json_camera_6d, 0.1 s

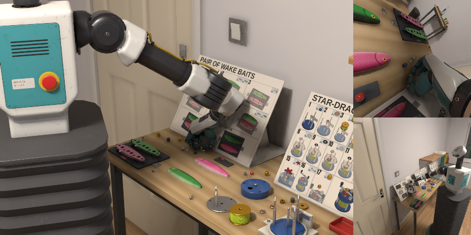R 85 108 1944, 6 84 53, -98 -5 18, 4, tips 18 33 106, 18 61 108, 7 44 74, -10 40 66, -22 39 59. Base. Camera 837, -2 -93 -38
{"arm": {"position": [0.085, 0.108, 1.944], "rotation": [-0.180, 0.533, -0.827, -0.982, -0.050, 0.182], "gripper": 0.004, "thumb": [0.018, 0.033, 0.106], "index": [0.018, 0.061, 0.108], "middle": [0.007, 0.044, 0.074], "ring": [-0.010, 0.040, 0.066], "little": [-0.022, 0.039, 0.059]}, "base": [0.000, 0.000, 0.000]}

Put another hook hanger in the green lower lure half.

{"arm": {"position": [0.085, 0.109, 1.944], "rotation": [-0.180, 0.532, -0.827, -0.982, -0.051, 0.181], "gripper": 0.003, "thumb": [0.018, 0.035, 0.106], "index": [0.018, 0.059, 0.108], "middle": [0.006, 0.044, 0.074], "ring": [-0.010, 0.040, 0.066], "little": [-0.021, 0.039, 0.060]}, "base": [0.000, 0.000, 0.000]}
